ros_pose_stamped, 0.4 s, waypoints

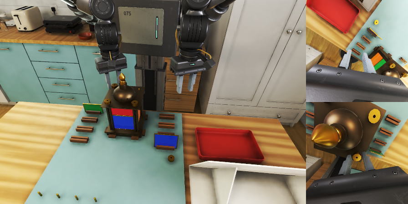R 412 -52 193, 0 0 -100, 63 -78 0, 32. L 459 238 243, 0 0 -100, 50 -87 0, 34. Base. Camera 1005 224 610, -77 -14 -63, -19 98 1
right_pose: {position: {x: 0.4123, y: -0.0524, z: 0.1933}, orientation: {x: 0.943, y: 0.334, z: 0.002, w: 0.002}}
right_gripper: {position: 0.0323}
left_pose: {position: {x: 0.4589, y: 0.2380, z: 0.2434}, orientation: {x: 0.966, y: 0.259, z: 0.000, w: 0.000}}
left_gripper: {position: 0.0339}
base: {forward: 0.0000, left: 0.0000, turn_left: 0.000}

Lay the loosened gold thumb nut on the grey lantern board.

right_pose: {position: {x: 0.4124, y: -0.0518, z: 0.1930}, orientation: {x: 0.942, y: 0.334, z: -0.001, w: -0.002}}
right_gripper: {position: 0.0153}
left_pose: {position: {x: 0.4589, y: 0.2381, z: 0.2435}, orientation: {x: 0.966, y: 0.259, z: 0.000, w: 0.000}}
